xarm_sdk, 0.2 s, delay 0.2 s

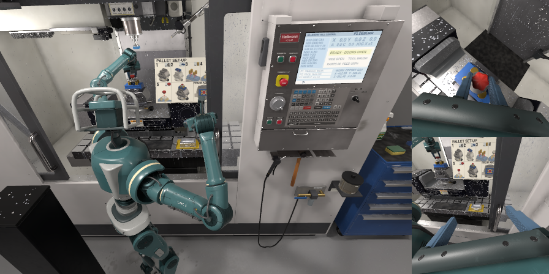R 333 -210 1453, 52 76 -39, 85 -50 17, 110. L 418 629 1452, 14 57 -81, 97 -23 0, 34. Base. Camera -171 -826 1886, 55 63 -55, 74 -67 -3
right.set_servo_cartesian([333.4, -210.4, 1452.6, 156.6, -64.5, 81.0])
right.set_gripper_position(850)
left.set_servo_cartesian([417.8, 629.3, 1452.3, 179.8, -36.2, 76.5])
left.set_gripper_position(267)
base.move(0.0, 0.0, 0.0)

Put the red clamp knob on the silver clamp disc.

right.set_servo_cartesian([333.6, -210.1, 1452.7, 156.6, -64.5, 81.0])
left.set_servo_cartesian([416.5, 630.2, 1449.3, 179.9, -35.6, 58.9])
left.set_gripper_position(0)
base.move(0.0, -0.3, 0.0)
